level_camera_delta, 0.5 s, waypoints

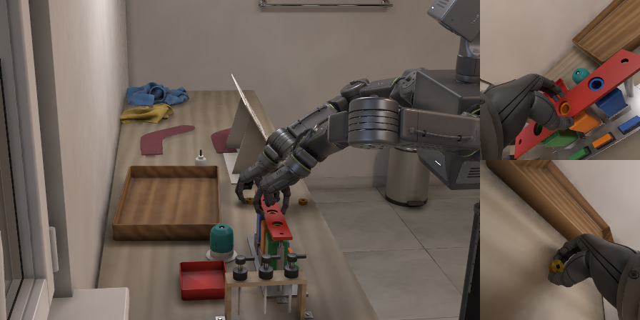R 43 821 1871, 0 100 0, -100 0 -3, 23, tips 13 20 105, 20 55 105, 5 55 106, -8 34 56, -18 33 50. L 88 682 1491, -3 100 0, 99 3 12, 39, tips 13 -12 105, 20 -63 106, 4 -63 105, -9 -36 47, -18 -35 43. Base. Camera 835, 1 35 94, 100 -2 0

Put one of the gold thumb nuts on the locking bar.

R501474493500494500483t501516496i499493498m500493498r500500498l501500498 L501506500501500497485t502477495i499511498m500511497r500500500l500500500 B500500500
